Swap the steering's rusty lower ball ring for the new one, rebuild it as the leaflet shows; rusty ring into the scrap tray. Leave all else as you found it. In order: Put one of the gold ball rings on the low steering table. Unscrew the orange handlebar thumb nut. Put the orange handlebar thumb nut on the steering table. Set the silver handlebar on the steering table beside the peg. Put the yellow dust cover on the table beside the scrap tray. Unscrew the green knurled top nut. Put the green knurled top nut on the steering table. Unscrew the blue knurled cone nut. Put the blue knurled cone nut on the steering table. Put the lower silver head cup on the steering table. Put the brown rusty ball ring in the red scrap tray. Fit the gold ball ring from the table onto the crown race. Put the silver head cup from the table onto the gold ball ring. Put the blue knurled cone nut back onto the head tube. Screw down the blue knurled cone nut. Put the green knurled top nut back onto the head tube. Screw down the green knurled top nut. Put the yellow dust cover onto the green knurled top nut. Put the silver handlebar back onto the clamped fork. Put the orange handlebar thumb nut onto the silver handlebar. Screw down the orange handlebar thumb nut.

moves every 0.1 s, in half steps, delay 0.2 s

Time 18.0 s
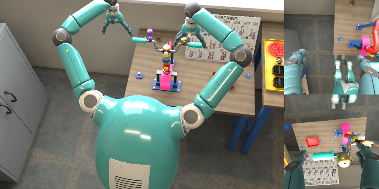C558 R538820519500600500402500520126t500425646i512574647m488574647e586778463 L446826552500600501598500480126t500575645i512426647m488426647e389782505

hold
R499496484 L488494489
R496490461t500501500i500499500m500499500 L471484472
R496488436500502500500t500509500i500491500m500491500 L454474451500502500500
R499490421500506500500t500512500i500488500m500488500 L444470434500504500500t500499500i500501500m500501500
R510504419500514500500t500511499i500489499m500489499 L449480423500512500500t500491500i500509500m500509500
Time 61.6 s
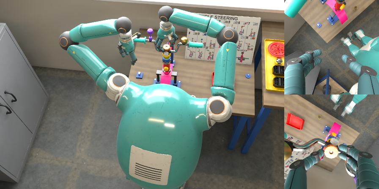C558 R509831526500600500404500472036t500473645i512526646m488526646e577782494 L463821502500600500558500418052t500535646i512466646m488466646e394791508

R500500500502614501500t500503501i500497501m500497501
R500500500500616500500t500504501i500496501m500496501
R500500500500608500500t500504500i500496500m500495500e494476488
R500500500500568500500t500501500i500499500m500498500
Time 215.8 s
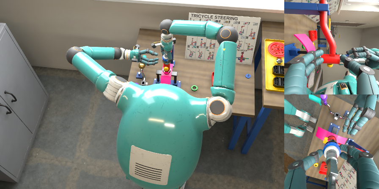C558 R510853526500600500463500593041t500470645i512527646m488529647e576780493 L496872541599502483501400499042t500530646i512471647m488471647e393825512

R500500500501382498500e505520506
R498500499501382498500t500500501
R498500499498380499500i500501500e500520507
R500502500498380499500
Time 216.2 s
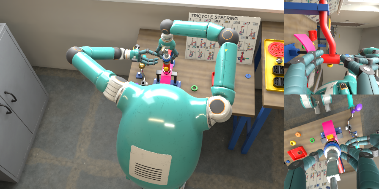C558 R510853527500600500404500530041t500470645i512528646m488529647e578786495 L496872541599502483501400499042t500530646i512471647m488471647e393825512

R500500500500382500500t500499500
R501500498500382500500e505516503
R500500500500382500500
R500500500500382500500
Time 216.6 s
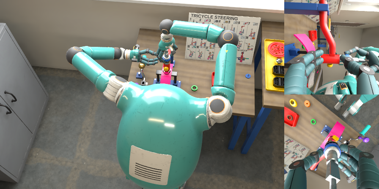C558 R510853526500600500418500443042t500470646i512529646m488529647e579791497 L495872541599502483501400499042t500530646i512471647m488471647e393825512

R500500500500382500500e502516504
R500500500501382498500t500502500i500498500m500497500
R500500500502382501500t500505500i500495500m500495500e499510504
R500502500500386500500m500495500
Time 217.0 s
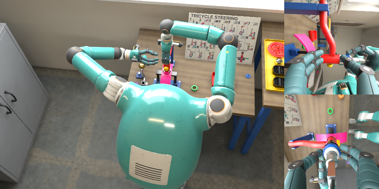C558 R510853526500600499493499400043t500469645i512529646m488529647e580795498 L495872541599502483501400499042t500530646i512471647m488471647e393825512

R500500500500422500500t500499500i500496500m500496500
R500500497500472500500t500507498i500497499m500496499
R500500497500534500500t500516495i500492497m500490497
R498500499500588500500t500522493i500488496m500486496e496486499
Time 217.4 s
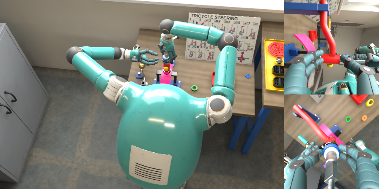C558 R510853527500600500565500424038t500470646i512525646m488526647e580797498 L495872541599502483501400499042t500530646i512471647m488471647e393825512

R498500499500614500500t500523492i500487496m500485495
R500498497500618500500t500521493e498482496
R498498499500618500500m500484495
R500500500500618500500e496478495
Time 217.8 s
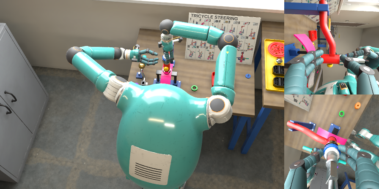C558 R510853527500600500518500402034t500473645i512523645m488525646e580796498 L496872541599502483501400499042t500530646i512471647m488471647e393825512

R500498500502618501500
R499498502502618501500
R500498503500620500500e496480495
R500498503500620500500
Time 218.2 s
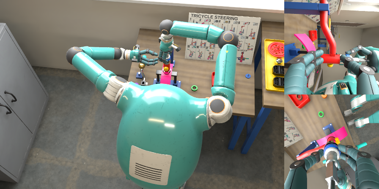C558 R510853526500600500435500424033t500473645i512523645m488525646e579791497 L495872541599502483501400499042t500530646i512471647m488471647e393825512

R500500503502618501500e495476494
R502498504502618501500
R502498504500620500500e492478494
R504498505500620500500
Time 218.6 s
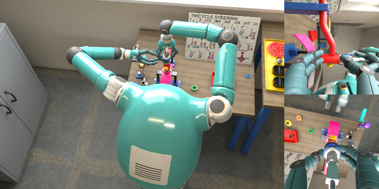C558 R510854526500600500400500504033t500473645i512523646m488525646e578787496 L495872541599501483501400499042t500530646i512471647m488471647e393825512

R504498505500618500500e489472492
R504498505500618500500
R505498503501620498500e492474490
R507498505501620498500e489470488
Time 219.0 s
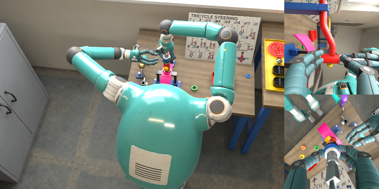C558 R509854526500600500441500581033t500473645i512523646m488525646e577782494 L495872541599501483501400499042t500530646i512471647m488471647e393825512

R508498503500618500500e488466486
R508498503500618500500e488468486
R507498500500620500500e485470487
R507498500500620500500t500517494i500489497m500486496
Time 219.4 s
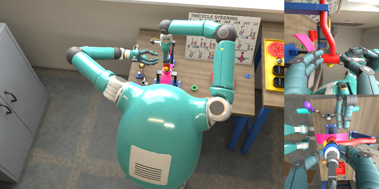C558 R509854526500600500526500597033t500473645i512523646m488525646e574776492 L495872541599501483501400499042t500530646i512471647m488471647e393825512

R508498499498618499500t500507498i500495499m500494499e481470485
R507498497498614499500t500499500i500501500m500501500
R505498496498578499500t500499500i500502500m500502500
Rt500498500i500504500m500504500
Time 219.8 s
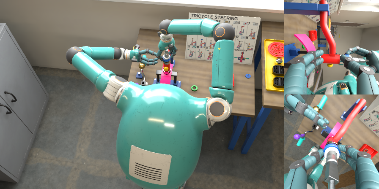C558 R510854527499600500592500539034t500472645i512523646m488524646e570770489 L495872541599501483501400499042t500530646i512471647m488471647e393825512

R502500501500466500500
R502500501500412500500e515518510
R502500501500388500500t500501499
R500500500500382500500
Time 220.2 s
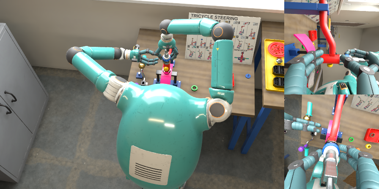C558 R510853526500600500598500518041t500469646i512526646m488528647e569769488 L495872541599501483501400499042t500530646i512471647m488471647e393825512

R500502500500382500500t500501500e518530513
R500500500500382500500
R500500500500382500500e515526510
R500500500500384500500i500501500m500501500
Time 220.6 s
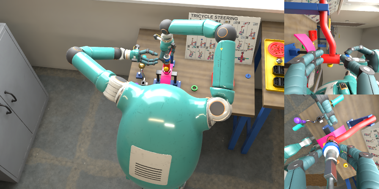C558 R510854526500600500550500587042t500469645i512527646m488529647e573775491 L495872541599502483501400499042t500530646i512471647m488471647e393825512

R500500500500382500500i500501500e508524510
R500502500500382500500
R500500500500382500500
R500502500500382500500i500501501e508520506
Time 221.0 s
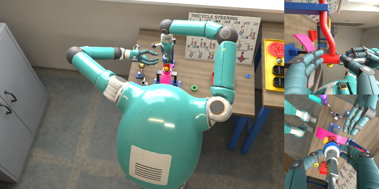C558 R510853526500600500463500593042t500470645i512527646m488529647e576781494 L496872541599502483501400499042t500530646i512471647m488471647e393825512

R500500500500382500500
R498500499500382500500
R500502500501382498500e505522506
R500500500501382498500
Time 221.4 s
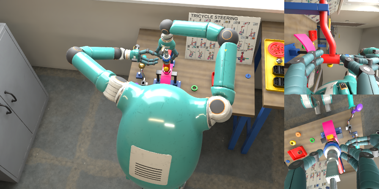C558 R510853526500600500404500529042t500470645i512529647m488529647e578786495 L495872541599502483501400499042t500530646i512471647m488471647e393825512

R500500500500382500500e505516503
R500502500500382500500
R500500500500382500500
R500498500500382500500e503512502
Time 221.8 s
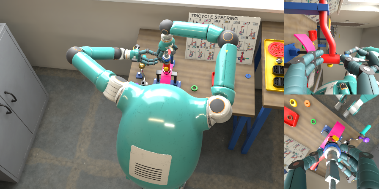C558 R510854526500600500418500443043t500470645i512529647m488529647e579791497 L495872541599502483501400499042t500530646i512471647m488471647e393825512

R500500500500382500500
R500500500501382498500t500502500i500497500m500498500
R500502500501382498500t500505500i500495500m500495500e499518504
R500500500500386500500t500501500i500495500
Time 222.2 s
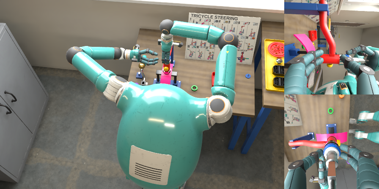C558 R510853526500600500494500400043t500470645i512529647m488529647e580794498 L495872541599501483501400499042t500530646i512471647m488471647e393825512

R498500499500422500500t500499500i500496500m500495500
R500500500500470500500t500507499i500496499m500496499
Rt500514496i500491497m500491497
Rt500516495i500490497m500490497
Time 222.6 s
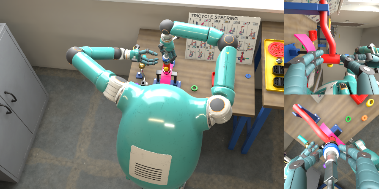C558 R510854526500600500565500424038t500470646i512525647m488526647e580798498 L495872541599502483501400499042t500530646i512471647m488471647e393825512

R500500500500504500500t500516495i500489497m500488497
R501498498500540500500e498490499
R501498498500586500500
R500500500500610500500t500517495i500489497m500487496e500484497
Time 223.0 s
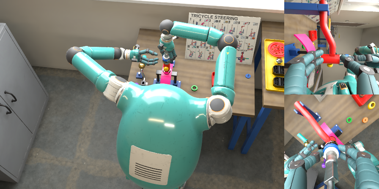C558 R510854527500600500566500425034t500473645i512523646m488525646e580798498 L495872541599502483501400499042t500530646i512471647m488471647e393825512

R500500500500614500500t500516495i500490497m500488496
R500498500500616500500m500488497e498482496
R500498500500616500500
R502500501500616500500e496478495
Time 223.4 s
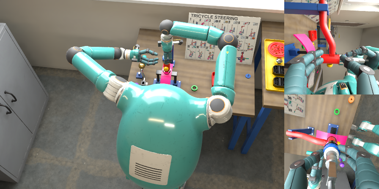C558 R510854526500600500498500400033t500473645i512523646m488525646e580795498 L496872541599501483501400499042t500530646i512471647m488471647e393825512

R502498501502616501500 Le502496504
R502498501500616500500t500517495i500487497m500485496
R500500503500616500500t500519494i500486496m500483495
R500498503500616500500t500521493i500484495m500482494e496482495
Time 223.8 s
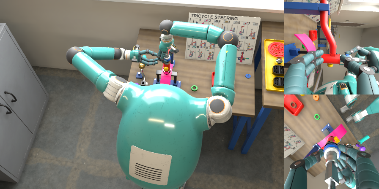C558 R510854526500600500421500439033t500474645i512523646m488525647e579791497 L495872541599502483501400499042t500530646i512471647m488471647e393824512

R502498504500616500500t500520493
R502500504500618500500e497472490
R503498502501616498500
R503498502501616498500
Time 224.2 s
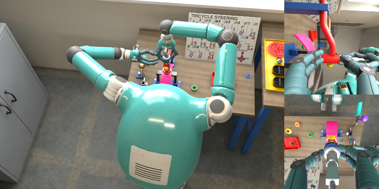C558 R510854526500600499402500522033t500474645i512523646m488525647e578787496 L495872541599501483501400499042t500530646i512471647m488471647e393824513

R505498503500616500500e494476491
R505498503500598500500
R505498503500574500500
R506498502500562500500e495482494
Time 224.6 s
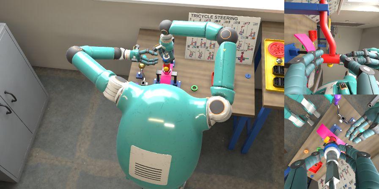C558 R509854526500600500454500589033t500474645i512523646m488525647e576782494 L495872541599501483501400499042t500530646i512471647m488471647e393824513

R506498502500560500500
R506498502501560498500
R506498502500558497500
R506498502498538499500
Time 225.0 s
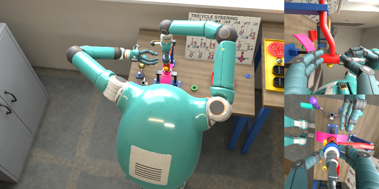C558 R509854526499600500504500600033t500474645i512523646m488525646e575778493 L495872541599501483501400499042t500530646i512471647m488471647e393824513

R507498500500516500500
hold
hold
hold
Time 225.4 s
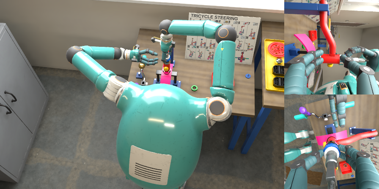C558 R509854526499600500533500595033t500474645i512523646m488525646e574777492 L495872541599501483501400499042t500530646i512471647m488471647e393824513

R506498499500516500500
R506498499500530500500e495486494
R506498499500524497500
hold
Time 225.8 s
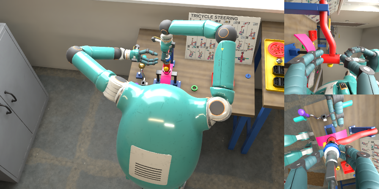C558 R509854526499600500540500592033t500474645i512523646m488525646e574777492 L495872541599501483501400499042t500530646i512471647m488471647e393824513

hold
R506498499500500500500
hold
hold
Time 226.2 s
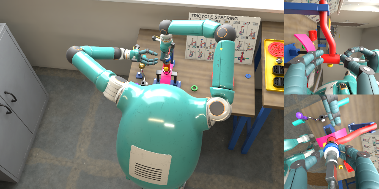C558 R509854526500600500546500589033t500474645i512523646m488525646e573775492 L495872541599501483501400499042t500530646i512471647m488471647e393824513

R500500500500500500500
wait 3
R500500500500500500500
hold
hold
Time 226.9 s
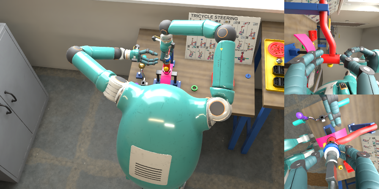C558 R509854526500600500546500589033t500474645i512523646m488525646e573775492 L495872541599502483501400499042t500530646i512471647m488471647e393824513

hold
R503498500500504500500t500514496i500490497m500488497
R506498499t500504499i500497499m500496499
R506498499498502499500t500499500i500501500m500501500
Rt500498500i500502500m500502500
Rt500498500i500503500m500503500
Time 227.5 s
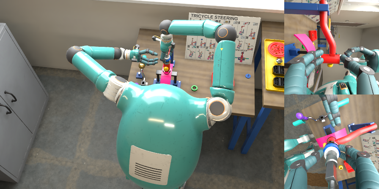C558 R509854526499600500546500589035t500473646i512523646m488526647e574775492 L495872541599501483501400499042t500530646i512471647m488471647e393824513

R503496500t500497500i500504500m500504500
R503476500m500503500
R500450500
R500436500i500503500
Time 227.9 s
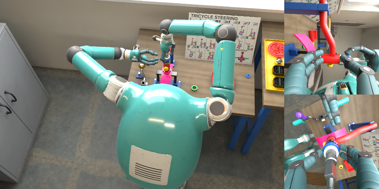C558 R510853526500600500547500588042t500469646i512527647m488529647e574775492 L496872541599502483501400499042t500530646i512471647m488471647e393824513

R500432500i500502500
R500430500e497468481
R500430500
R503432500500498500500
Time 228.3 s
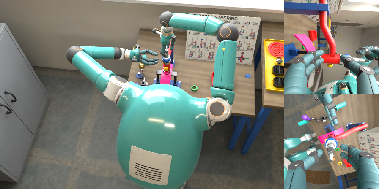C558 R510839526500600500547500588045t500468646i512530647m488530647e574771489 L495872541599502483501400499042t500530646i512471647m488471647e393824513

R506438499500496500500
R519454497501488498500
R539474493500476500500
R570488488500458500500e563500483
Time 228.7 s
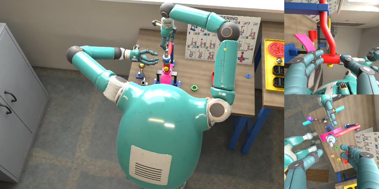C558 R511824526500600500544500590045t500468646i512530647m488530647e574765485 L495872541599501483501400499042t500530646i512471647m488471647e393824513

R591502485498444499500e584510478
R595518483498434499500e587522480
R586534485500428500500e583532482
R571550486500424500500e571538486
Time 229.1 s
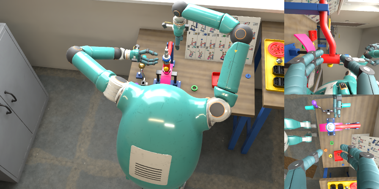C558 R527823523500600500511500599045t500468646i512530647m488530647e587765482 L495872541599502483501400499042t500530646i512471647m488471647e393824513

R558564490498424499500
R547578492498426499500
R539590493500428500500
R529598493501438498500
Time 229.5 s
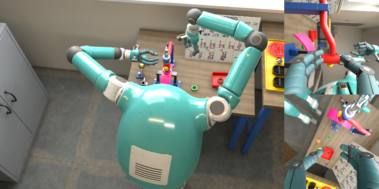C558 R542835521500600500455500589045t500468646i512530647m488530647e603774478 L495872541599502483501400499042t500530646i512471647m488471647e393824513

R519604497501448498500e520550509
R511608498500456500500e510550514
R507608497500462500500e506554516
R507608497500464500500e506560516
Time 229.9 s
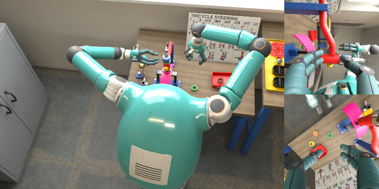C558 R548857520500600500421500561045t500468646i512530647m488530647e611786480 L496872541599502483501400499042t500530646i512471647m488471647e393824513

R508606499500464500500e504556515
R507608497500462500500e500560514
R507608497500462500500e494560515
R507606500500464500500e494558513
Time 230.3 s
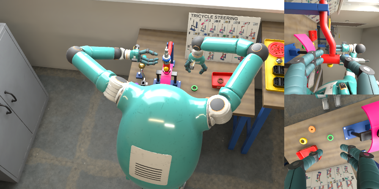C558 R550882519500600500407500536045t500468646i512530647m488530647e612799483 L495872541599502483502400499042t500530646i512471647m488471647e393824513

R507606497500466500500e493560510
R506588499502470501500e493550507
R504564501502478501500
R501534498500488500500
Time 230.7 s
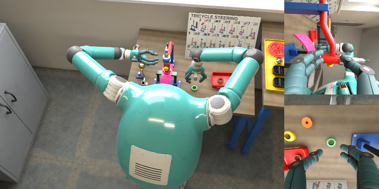C558 R551905519500600499400500509045t500468646i512530647m488530647e610812486 L495872541599501483501400499042t500530646i512471647m488471647e393824513

hold
hold
hold
hold
R500500500
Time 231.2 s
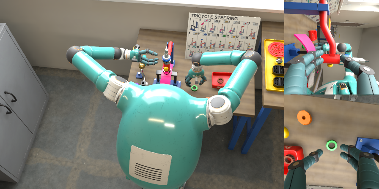C558 R551911519500600500400500501045t500468646i512530647m488530647e609817487 L495872541599502483501400499042t500530646i512471647m488471647e393824513

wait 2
R500518500
R500534500
R500538500
R500536500
R500530500
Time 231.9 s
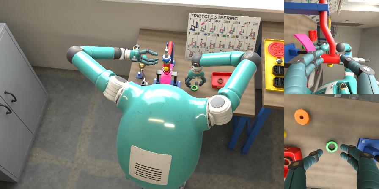C558 R551915519500600499400500502045t500468646i512530647m488530647e609820487 L495872541599502483501400499042t500530646i512471647m488471647e393824513

R500522500t500504500i500496500m500495500
R500512500501502498500t500508500i500493500m500493500
Rt500504499i500497499m500497499
R503502500500500500500t500507498i500494499m500494499
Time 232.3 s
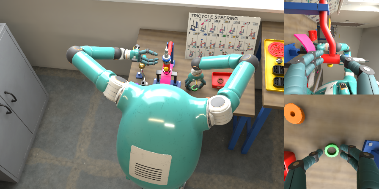C558 R551921519500600500400500502043t500469646i512529647m488529647e608824487 L495872541599502483501400499042t500530646i512471647m488471647e393824513

Rt500509497i500493498m500492498
Rt500508498i500493499
Ri500493499m500495499
Rt500505499i500494499m500497499
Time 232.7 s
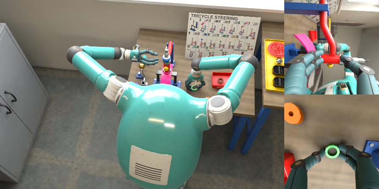C558 R552922519500600500400500502030t500476644i512524646m488523646e608825487 L495872541599502483501400499042t500530646i512471647m488471647e393824513

Rt500504500i500495500m500498500
Ri500496499
Rt500505499i500495499
Rm500497499
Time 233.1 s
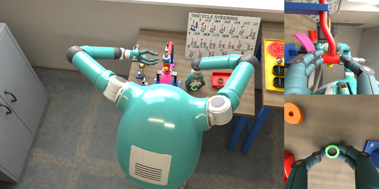C558 R552922519500600500400500502030t500476645i512524646m488522646e608825487 L495872541599502483501400499042t500530646i512471647m488471647e393824513

Rt500506498i500494499m500495499
R500496500
R500474500t500505499m500496500
R497444500500496500500
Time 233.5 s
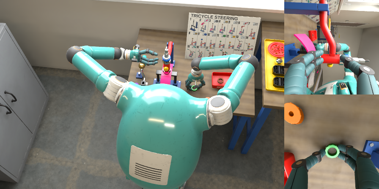C558 R552922519500600500400500502029t500477645i512524646m488522646e608825487 L495872541599502483501400499042t500530646i512471647m488471647e393824513

R494418501500480500500e508442499
R494402501500462500500m500497499e508432496
R493396500500450500500e507434493
R490396500500444500500e507436490
